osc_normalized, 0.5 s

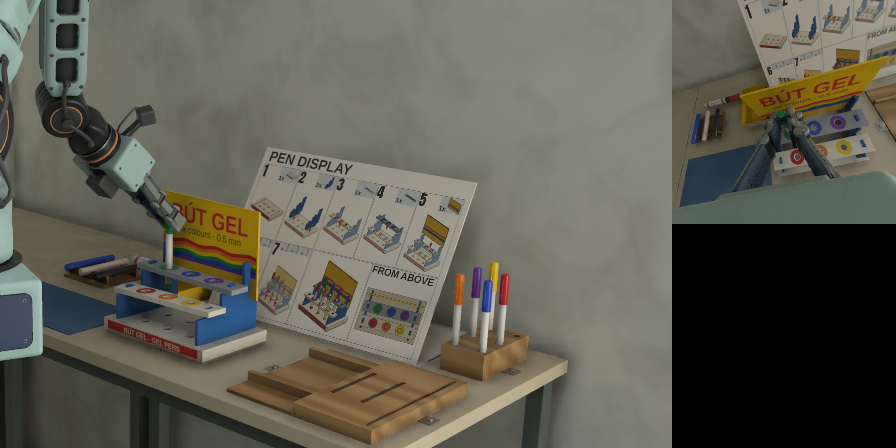R 450 431 165, 68 27 -68, 37 -93 0, 11. Base. Camera -196 -1159 567, 50 84 -23, 86 -50 5

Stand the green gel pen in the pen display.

[-0.001, 0.002, -0.230, 0.000, 0.000, 0.000, 1.00, 0.000, 0.000, 0.000]
